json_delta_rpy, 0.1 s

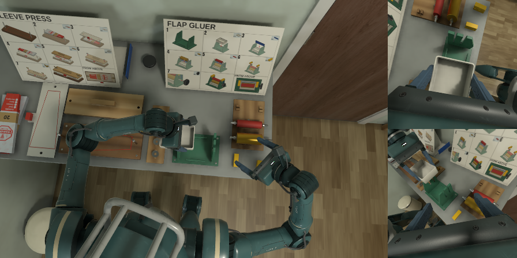R 356 -314 206, 48 59 -64, 77 -64 -1, 100. L 402 -92 150, 1 -37 -93, -100 -1 0, 83. Base. Camera 199 -136 1122, 23 1 -97, 8 -100 1

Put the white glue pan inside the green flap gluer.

{"left": {"position": {"x": -4.2, "y": -0.4, "z": -0.1}, "rotation": {"roll": 0.0, "pitch": 0.0, "yaw": -0.3}, "grip": 0.67}}
